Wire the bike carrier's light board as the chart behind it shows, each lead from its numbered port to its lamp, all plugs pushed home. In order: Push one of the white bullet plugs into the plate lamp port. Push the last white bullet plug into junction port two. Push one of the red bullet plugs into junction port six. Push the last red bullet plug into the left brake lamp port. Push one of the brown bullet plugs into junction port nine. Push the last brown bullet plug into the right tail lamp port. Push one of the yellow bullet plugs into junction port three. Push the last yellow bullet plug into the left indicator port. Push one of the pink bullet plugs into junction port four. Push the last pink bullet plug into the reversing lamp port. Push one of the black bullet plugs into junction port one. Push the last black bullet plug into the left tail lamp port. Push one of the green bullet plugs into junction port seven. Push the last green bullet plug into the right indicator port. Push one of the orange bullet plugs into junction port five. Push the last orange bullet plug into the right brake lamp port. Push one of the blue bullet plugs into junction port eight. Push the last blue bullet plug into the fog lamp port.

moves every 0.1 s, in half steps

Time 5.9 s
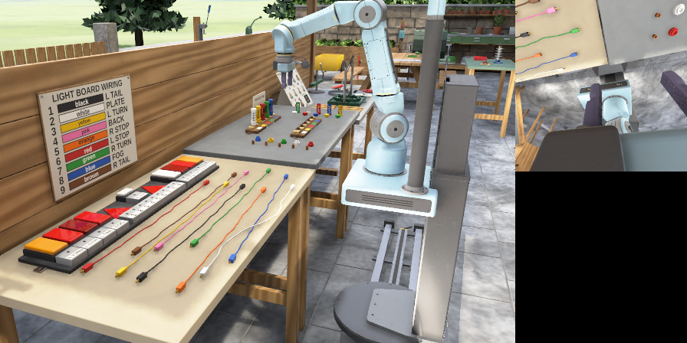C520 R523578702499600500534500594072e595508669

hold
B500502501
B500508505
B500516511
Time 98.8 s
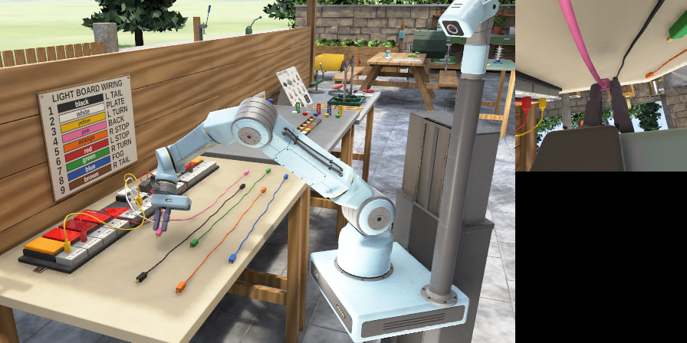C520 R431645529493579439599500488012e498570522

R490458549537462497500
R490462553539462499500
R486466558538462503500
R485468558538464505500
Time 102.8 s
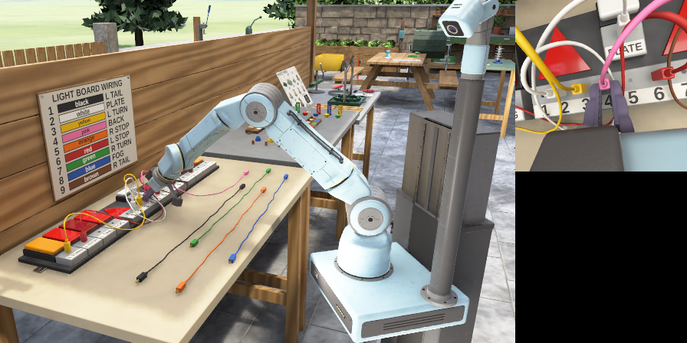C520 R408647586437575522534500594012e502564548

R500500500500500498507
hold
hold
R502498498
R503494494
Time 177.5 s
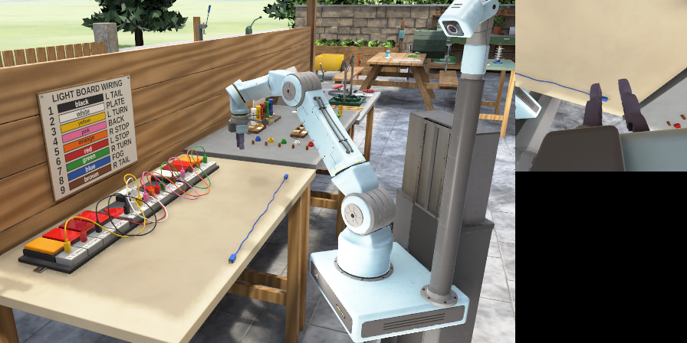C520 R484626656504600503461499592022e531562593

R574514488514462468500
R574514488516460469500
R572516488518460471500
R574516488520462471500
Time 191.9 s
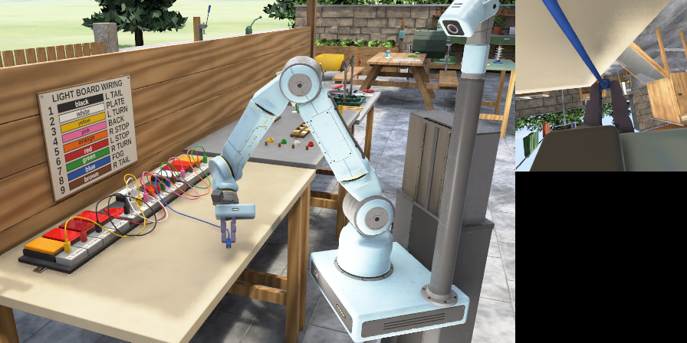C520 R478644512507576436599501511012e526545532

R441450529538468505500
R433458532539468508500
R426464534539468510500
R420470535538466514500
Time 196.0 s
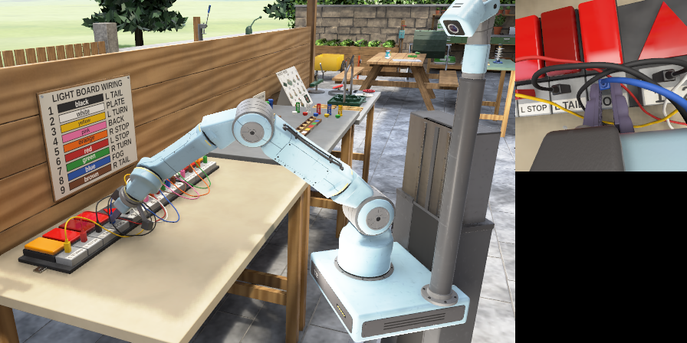C520 R394647546435573520530500596012e497571524

R500522500
R500512500
R500502500
R500498500
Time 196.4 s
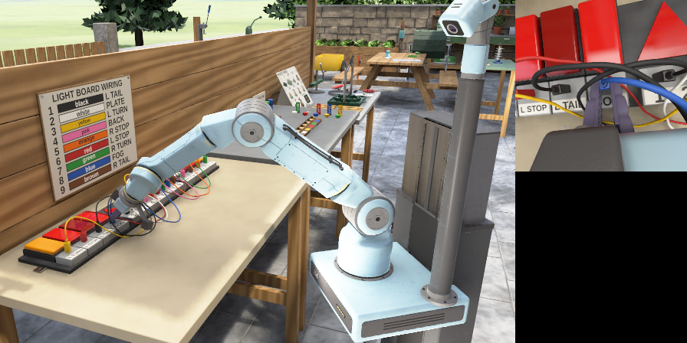C520 R394647546436574520530499596012e497571524

hold
hold
hold
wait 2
R500498500500500500510
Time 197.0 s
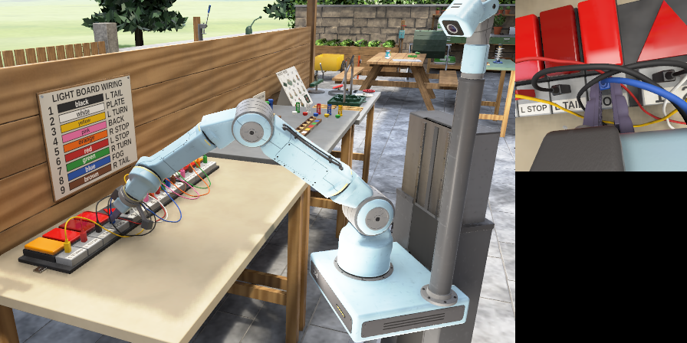C520 R394647546437575520530499596012e497571524

R500498500500500500507
hold
hold
R502498498
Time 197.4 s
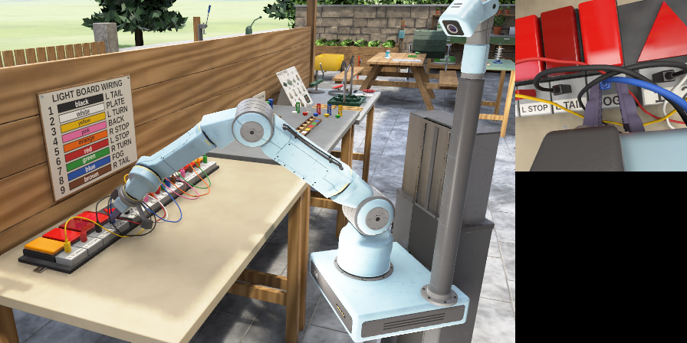C520 R394646546437575520530499596019e497570524

R505494495
R509488494
R512480492
R522462492
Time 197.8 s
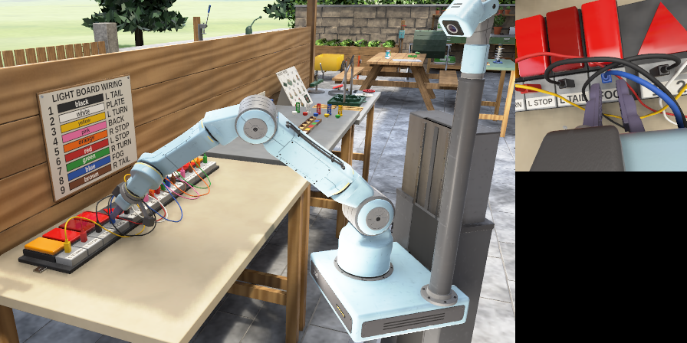C520 R396643544437575520530499596019e499568523

R533438488
R543416486
R550402483
R561404479500500500540
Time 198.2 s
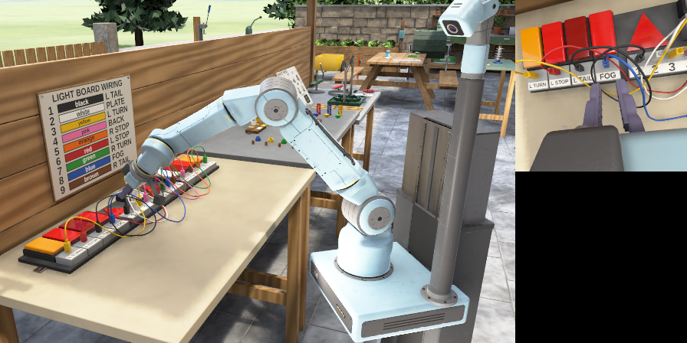C520 R406624541436574520529499596019e511557522

R579418471500500500540
R595432464500500500540
R606442460500500500540
R605450462500500500529
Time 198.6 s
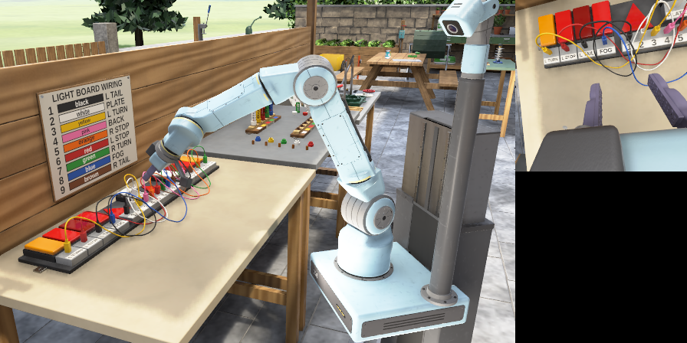C520 R428610534436574520529499596064e533544519

R590460467
R562474475
R533488486
R511496494
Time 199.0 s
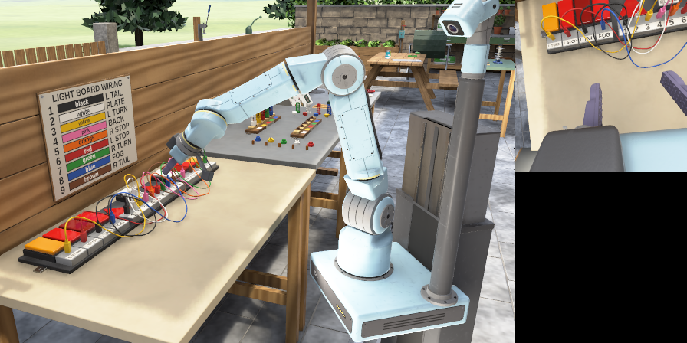C520 R439605529436574520529499596072e548538520

R502498498
hold
hold
hold
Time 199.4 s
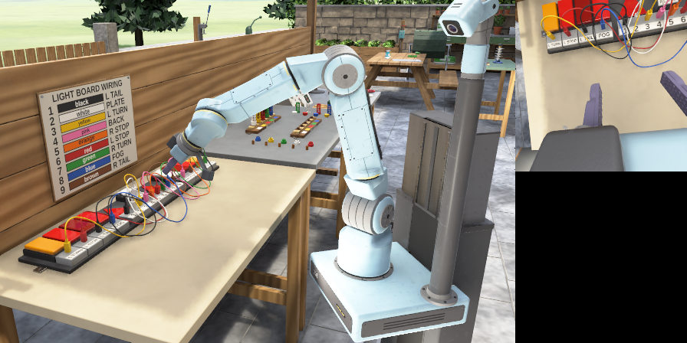C520 R439604529436574520529499596072e548538520

hold
hold
hold
hold
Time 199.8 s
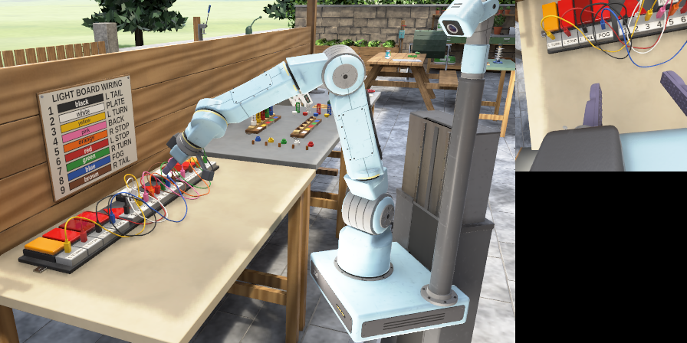C520 R439604529436574520529499596072e548538520

done
